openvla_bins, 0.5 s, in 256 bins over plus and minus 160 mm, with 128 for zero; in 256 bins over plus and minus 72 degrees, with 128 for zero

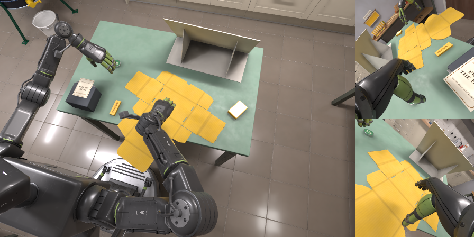R -71 -12 832, 4 34 94, 28 -91 31, 96, tips 15 -12 123, 21 106 124, 4 106 125, -13 107 122, -28 104 102. L -371 -252 961, 5 34 94, -93 -33 16, 81, tips 15 1 124, 21 -95 125, 4 -95 125, -12 -96 122, -28 -96 107. Base. Camera 909, -4 -34 -94

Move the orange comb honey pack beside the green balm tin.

125 127 127 128 128 128 255 128 128 128 128 128 128 128 128 128 128 128 128 128 128 128 125 128 128 128 128 128 215 128 128 128 128 128 128 128 128 128 128 128 128 128 128 128 131 116 126
